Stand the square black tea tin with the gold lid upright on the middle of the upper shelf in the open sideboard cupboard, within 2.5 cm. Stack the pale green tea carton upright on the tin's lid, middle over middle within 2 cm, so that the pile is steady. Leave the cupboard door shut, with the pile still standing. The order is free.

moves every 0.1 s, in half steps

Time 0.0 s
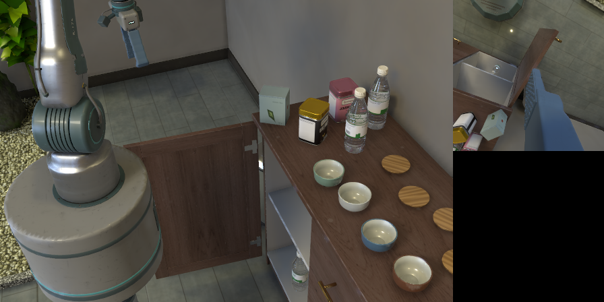C539 R418688587500600500457500590090e408569509

R499498498
R506498500501496498500
R516500503501492496500
R536502511500482492500
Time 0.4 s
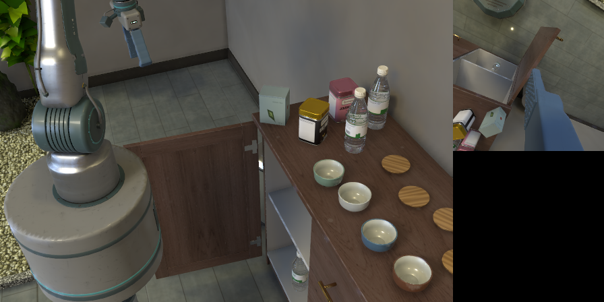C539 R420688588502600500453501589090e409569509

R556504521500468487500
R577506529497454482500
R592508534494442477500
R598508536490434476500
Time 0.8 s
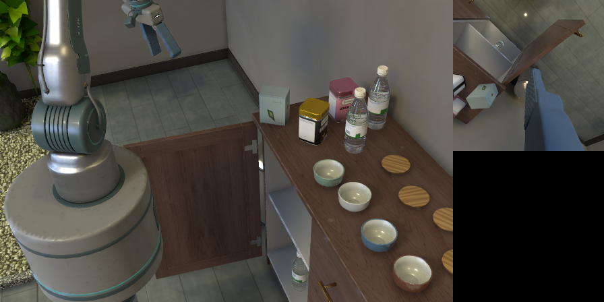C539 R437690595514599500426511566090e412572516

R596508535487430475500
R591506531481428473500
R587504530476428474500
R583504529470430474500
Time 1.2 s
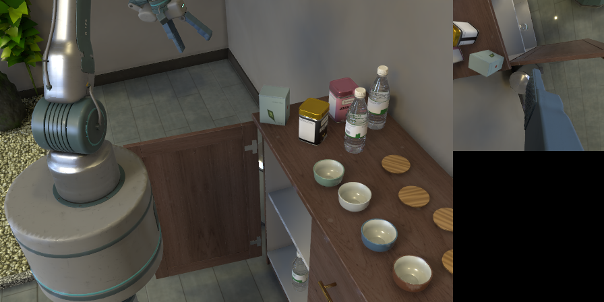C539 R456692602532595497407532518090e417578525

R579504528468432476500
R577504527463436476500
R576502525459438475500
R574502524455440476500
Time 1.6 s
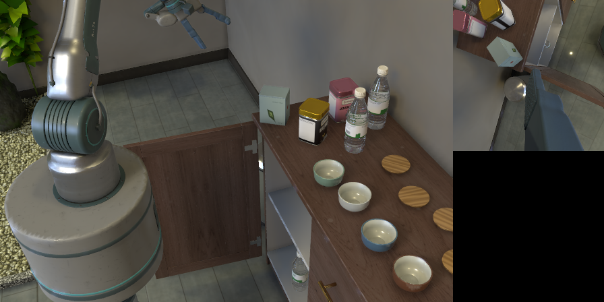C539 R473693609549586491417544465090e420585535

R572502524451442477500
R572502524447446476500
R571502521444448477500
R571502521442454478500
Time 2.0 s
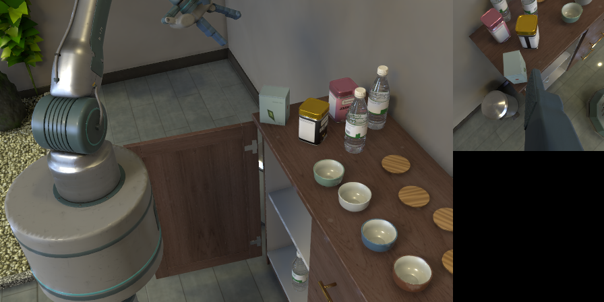C539 R488695614567572482446531422090e424596546

R571500519440460478500
R564502515446468479500
R555502512455478482500
R542500506467486486500
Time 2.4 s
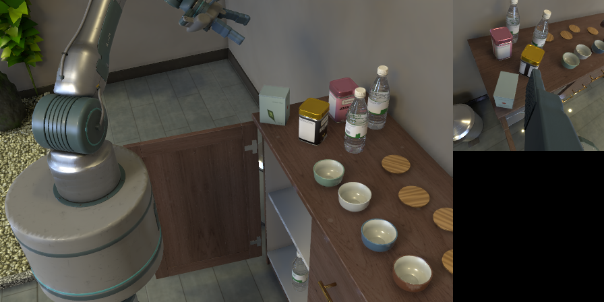C539 R501696619580555474466505406090e427610555

R529500502480492490500
R515498498491496495500
hold
R499498496501500498500
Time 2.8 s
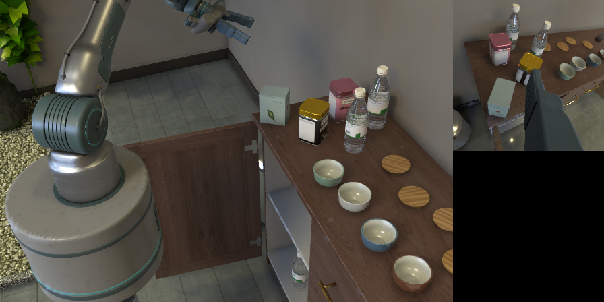C539 R504696619582550472468500405090e429614557

hold
hold
R499498498
R499506498e501518504
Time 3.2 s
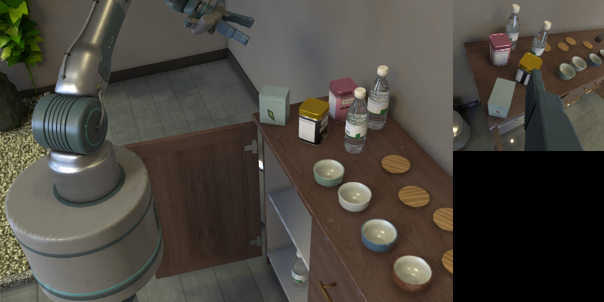C539 R504696619582550472468500405090e429614558

R499518498e501530504
R499530496e501542502
R499536496e501548502
R499546496e503554505
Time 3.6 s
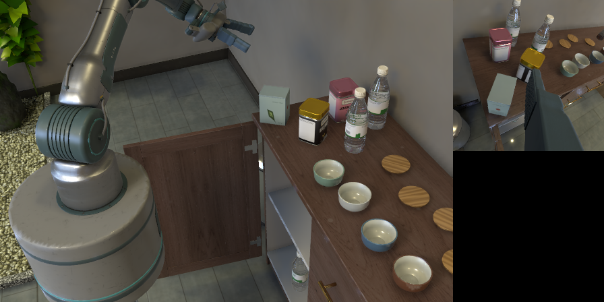C539 R504704619582550472468500405090e429621558

R499550498e502556507
R499548498e502556507
R497542497e501552504
R497540495e501550502
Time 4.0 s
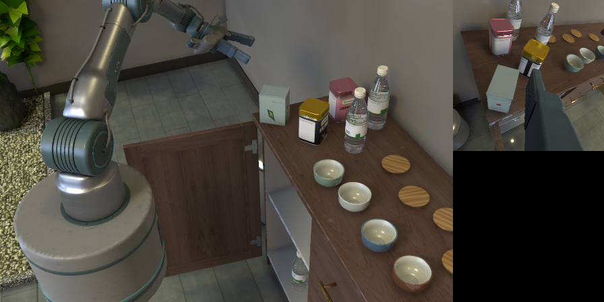C539 R504715619582550472468500405090e429631558

R499540496e501550502
R499540498e503552505
R499538498e501550504
R499540498e501550502
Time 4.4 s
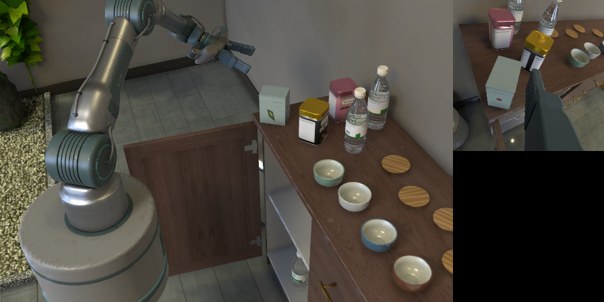C539 R504724619582550472468500405090e429640558

R499540496e501552502
R499542496e501552502
R499544496e501554504
R499542498e501554504
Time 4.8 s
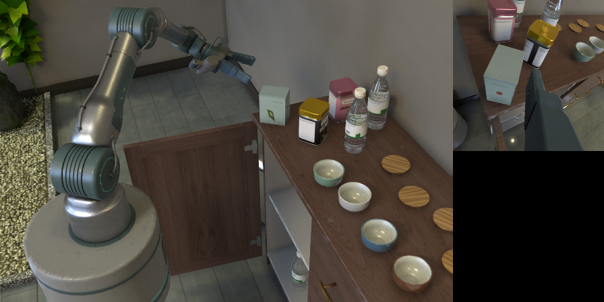C539 R504734619582550472468500405090e429650558

R499542498e501552504
R499542498e501550504
R499538498e501548502
R499538498e501550502
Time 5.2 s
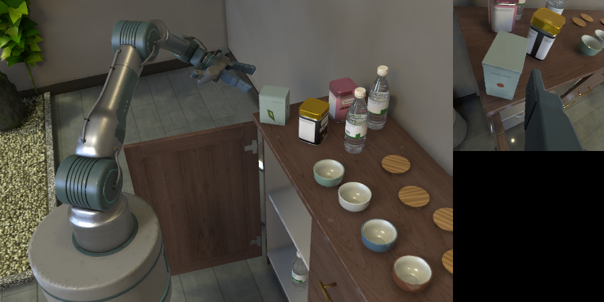C539 R504743619582550472468500405090e429659558

R499540496e501550502
R499538496e501548502
R499528498e502544501
R499516498e500534500
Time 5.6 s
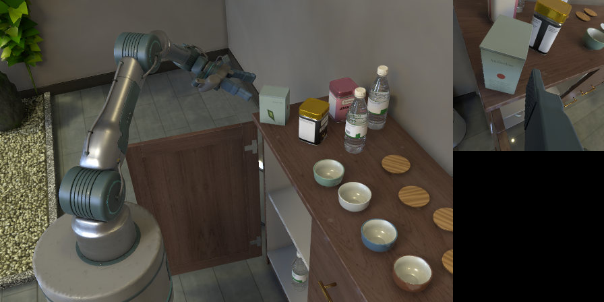C539 R504751619582550472468500405090e429668558

R499506498
hold
hold
hold
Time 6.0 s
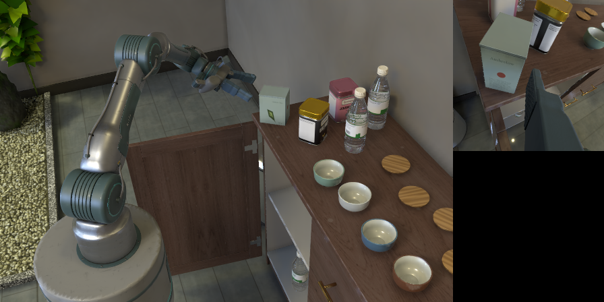C539 R504751619582550472468500405090e429669558

hold
R508504494
R517510491
R533520489
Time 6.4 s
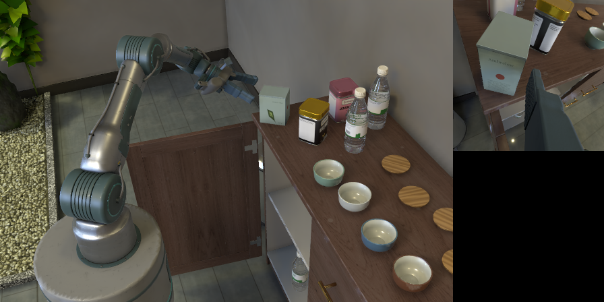C539 R507753618582550472468500405090e430670558

R541524487
R542526485
R535520488
R524512490
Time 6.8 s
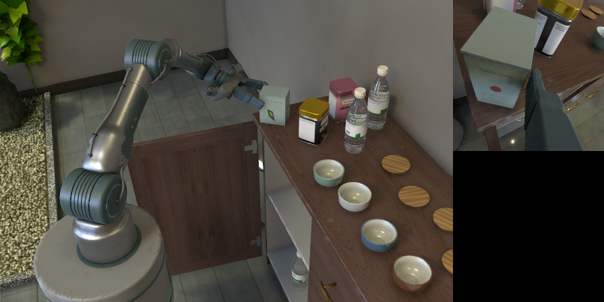C539 R515758616582550472468500405090e435674558

R514506494
R505502497
hold
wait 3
R499496496
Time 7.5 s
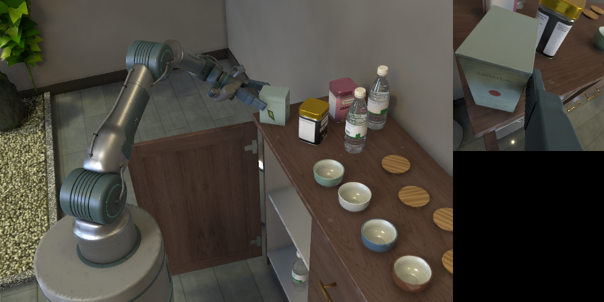C539 R516759616582550472468500405090e436675558

R498494493
hold
hold
hold
R499496498500500500474
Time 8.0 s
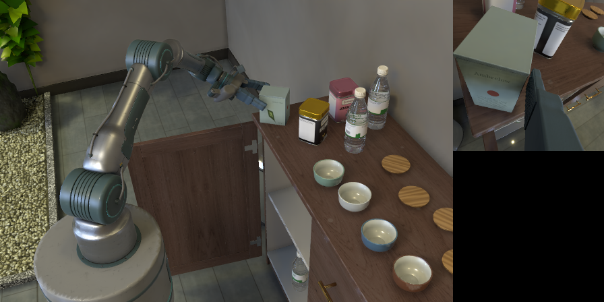C539 R516759616582550472468500405090e436674558

R499496498
hold
hold
hold
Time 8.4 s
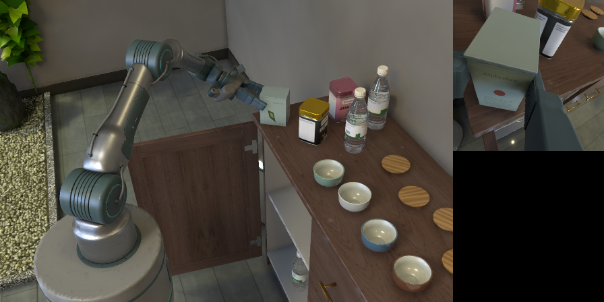C539 R516758616582550473468500405067e436674558

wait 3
R499492498
R501486496
R502470494
R504454493
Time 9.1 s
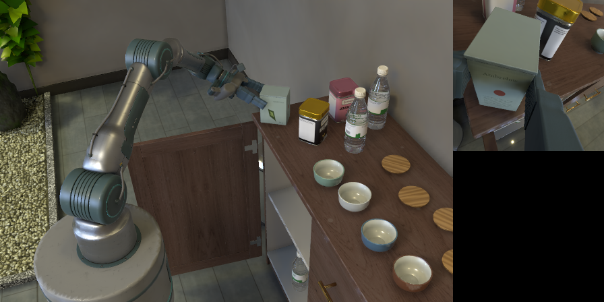C539 R517756615582550472468500405067e436673557

R507434490502502499500
R513422485505504497500
R519410479507506498500
R525408472505506497500
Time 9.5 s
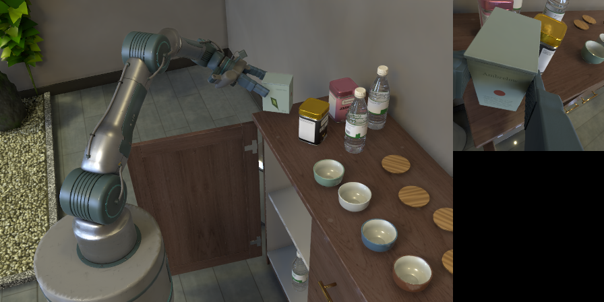C539 R519741613582550472466503406067e436664552

R532412462505510497500
R540420456503512497500
R550432446501516498500
R556446440499518498500
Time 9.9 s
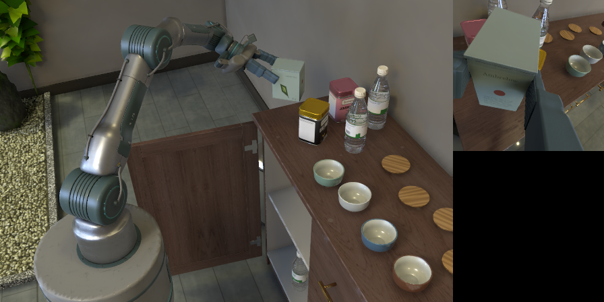C539 R528725605580550467459506409067e439658546

R561464437498520499500
R562482439495518503500
R555500448494516505500
R544510457495514503500
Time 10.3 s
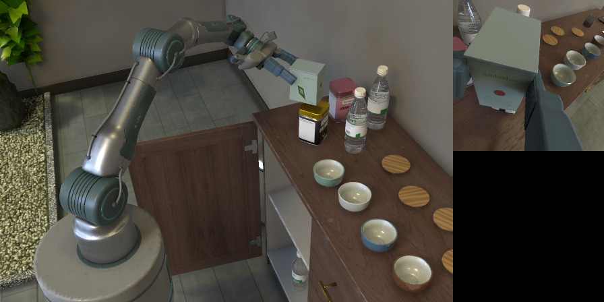C539 R541721593574550455447502415067e447660543

R530512471496510501500
R515510484
R506504493
R499500496500500500500
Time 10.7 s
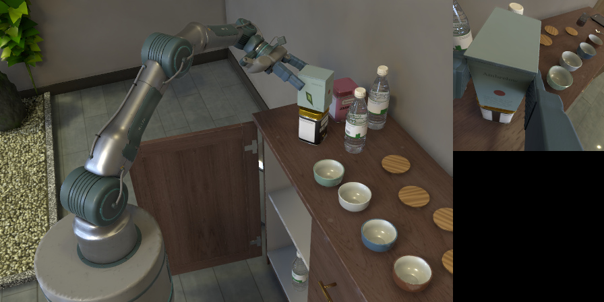C539 R546723590571550451443500418067e450664544

R499498496
hold
R499498498
R498502499
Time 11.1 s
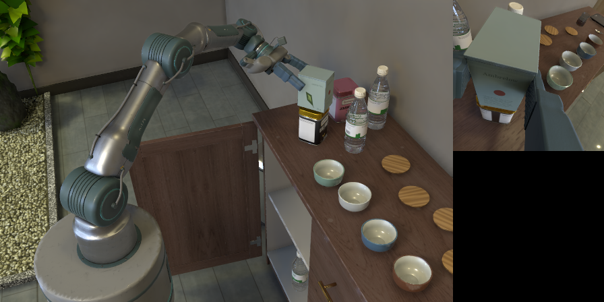C539 R546724589571550450443500418067e450664544

R498504501
R497506503
R497504503
R498502499
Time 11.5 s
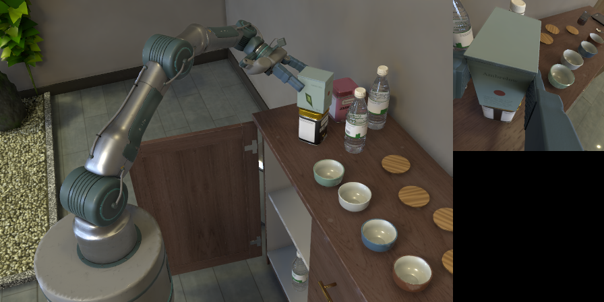C539 R545725591571550450443500418067e451666545

R499502498
R499502498
R499504498
R499504498
R499498498
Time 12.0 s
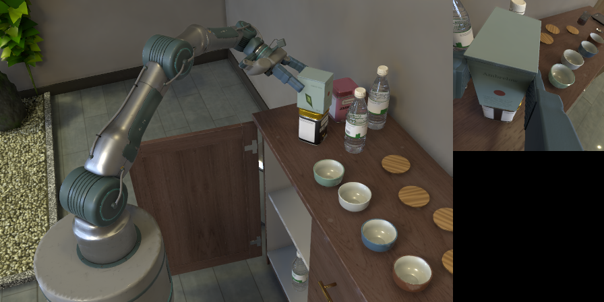C539 R545726591571550450443500418067e451666545

hold
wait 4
R499498496500500500523
hold
hold
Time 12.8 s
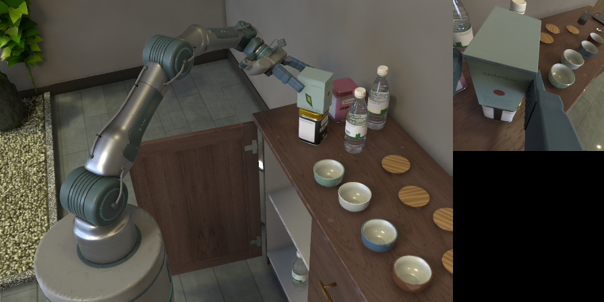C539 R545726591571550450443500418088e451666545

hold
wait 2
R497496497
R494494498
R487490502
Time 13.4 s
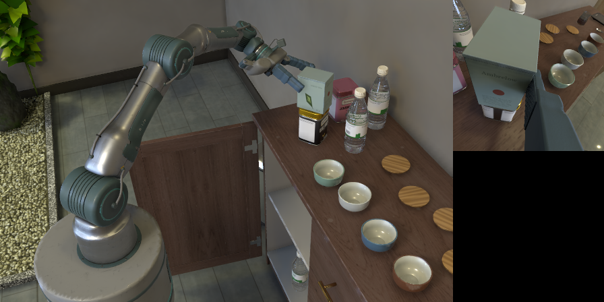C539 R545726591571550450443500418090e450666545

R477484508
R466478517498500499500
R455474526495500496500
R453484532486500490500
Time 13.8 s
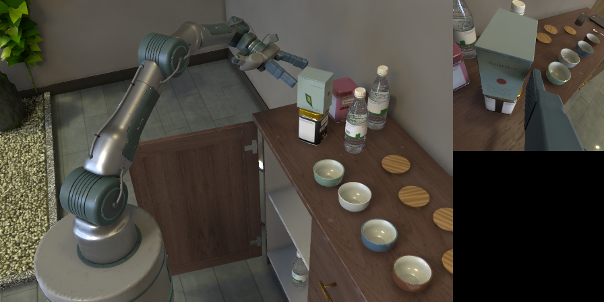C539 R539722595572548450443499418090e447665547

R458502535476502482500
R472528529466508473500
R490552520463514464500
R502564501468520461500
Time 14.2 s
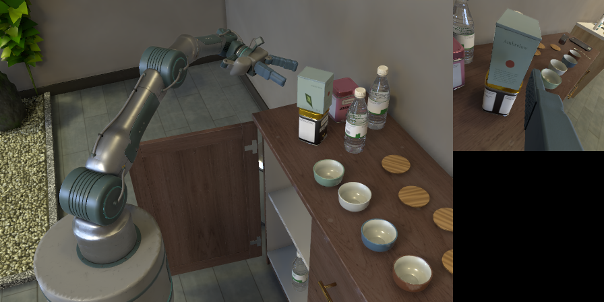C539 R533727601575524439438493422090e445684558

R507564483477522464500
R508550473488518471500
R506534475495512482500
R504516480499506489500
